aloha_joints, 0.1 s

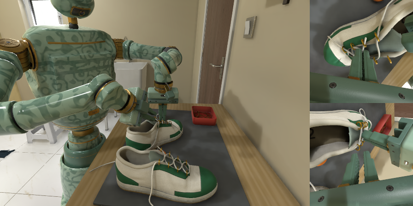R joints 74 31 -65 96 112 -65 58, 531 9 149, 7 79 -61, -24 60 76, 10. L joints 96 21 -88 87 -132 116 -24, 518 88 108, -6 6 -100, -78 -62 1, 1. Torso joints 265. Base. Camera 871 -385 406, -59 72 -37, 77 64 0
[1.671, 0.369, -1.539, 1.527, -2.299, 2.027, -0.415, 0.01, 1.286, 0.547, -1.134, 1.684, 1.956, -1.138, 1.011, 0.09, 0.265, 0.000, 0.000, 0.000]

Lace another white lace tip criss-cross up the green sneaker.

[1.532, 0.498, -1.374, 1.651, -2.287, 1.860, -0.313, 0.00, 1.304, 0.481, -1.147, 1.580, 2.015, -1.193, 0.956, 0.09, 0.266, 0.000, 0.000, 0.000]
